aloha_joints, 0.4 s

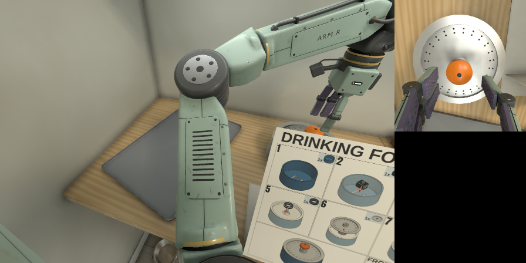R joints -36 118 75 85 -118 -106 26, 715 -110 190, 0 0 -100, -99 -13 1, 62. Torso joints 591. Base. Camera 231 38 468, 67 33 -67, 45 -89 0
[-0.631, 2.051, 1.310, 1.484, -2.051, -1.843, 0.451, 0.52, 0.591, 0.000, 0.000, 0.000]

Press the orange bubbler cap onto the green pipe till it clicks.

[-0.461, 2.094, 1.266, 1.411, -2.076, -1.916, 0.314, 0.52, 0.591, 0.000, 0.000, 0.000]
